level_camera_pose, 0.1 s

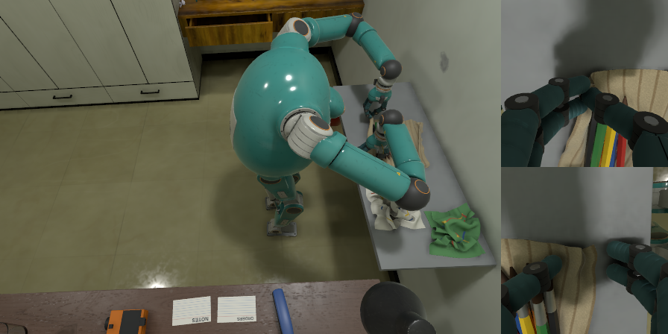R 447 994 650, -1 100 -1, -100 -1 7, 40, tips 0 -29 145, 12 28 147, -12 28 146. L 490 959 861, 0 100 -1, 100 0 -8, 0, tips 0 6 145, 12 -3 146, -12 -4 147. Base. Camera 1840, -4 85 53, 100 5 0
R612748412499600499400499507040t500500500i500500500m500500500 L623740465500600499600500492000t500500500i500500500m500500500 B500500500

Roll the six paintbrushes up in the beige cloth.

R612749412499600499400499507041t500499500 Lt500483491i500511494m500515493
